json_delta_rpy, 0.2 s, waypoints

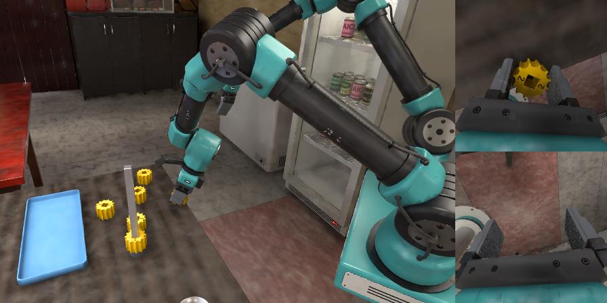R 661 -80 255, 37 10 -93, 80 -55 26, 94. L 645 157 28, 37 18 -91, 43 -90 0, 51. Camera 156 800 602, 40 -79 -46, -88 -48 5

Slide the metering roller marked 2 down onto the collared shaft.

{"right": {"position": {"x": -0.5, "y": 0.1, "z": 0.5}, "rotation": {"roll": -0.1, "pitch": -0.3, "yaw": 0.4}}, "left": {"position": {"x": 0.1, "y": 0.1, "z": 0.1}, "rotation": {"roll": 0.4, "pitch": -0.3, "yaw": -0.5}, "grip": 0.41}}
